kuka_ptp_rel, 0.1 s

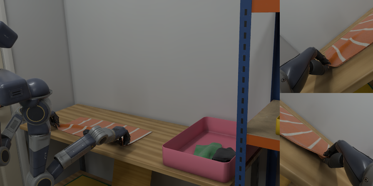R joints 41 -2 -26 111 31 -49 -33, 518 -220 825, 49 9 -87, 85 16 50, 0, tips 16 42 125, 22 52 126, 3 48 125, -13 47 122, -28 49 109. L joints 85 -10 -55 114 35 -55 -46, 493 268 825, 50 -5 -86, -86 7 -51, 0, tips 16 -41 125, 22 -51 126, 6 -51 126, -13 -47 122, -27 -49 109. Torso joints 509. Base. Camera -602 -1301 1522, 74 62 -28, 63 -77 -5

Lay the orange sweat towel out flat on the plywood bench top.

R: PTP_REL {A1 -0.02, A2 0.02, A3 0.02, A4 -0.16, A5 0.08, A6 0.12, A7 -0.09}
